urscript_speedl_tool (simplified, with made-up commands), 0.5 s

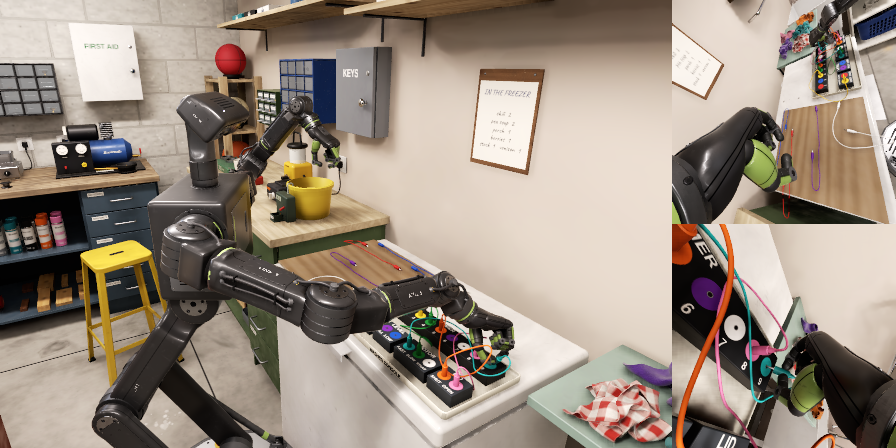R 366 622 798, 29 83 -47, 87 -1 50, 1, tips 18 34 106, 19 56 108, 6 45 63, -10 42 56, -22 41 51. L -34 319 1410, -1 100 0, -87 0 50, 12, tips 18 -28 106, 18 -66 108, 7 -44 74, -10 -40 66, -22 -39 59. Base. Camera 686, 0 34 94, 100 0 0

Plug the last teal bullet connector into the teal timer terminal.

right: speedl(in_tool([0.015, 0.001, -0.010, 0.00, 0.00, 0.00]), a=5)
right: rq_move(254)
right: set_thumb([0.000, 0.000, 0.000])
right: set_index([0.000, 0.000, 0.000])
right: set_middle([0.000, 0.000, 0.000])
right: set_ring([0.000, 0.000, 0.000])
right: set_little([0.000, 0.000, 0.000])
left: speedl(in_tool([0.000, 0.000, 0.000, 0.00, 0.00, 0.00]), a=5)
left: rq_move(224)
left: set_thumb([0.000, 0.000, 0.000])
left: set_index([0.000, 0.000, 0.000])
left: set_middle([0.000, 0.000, 0.000])
left: set_ring([0.000, 0.000, 0.000])
left: set_little([0.000, 0.000, 0.000])
set_base([0.000, 0.000, 0.000])
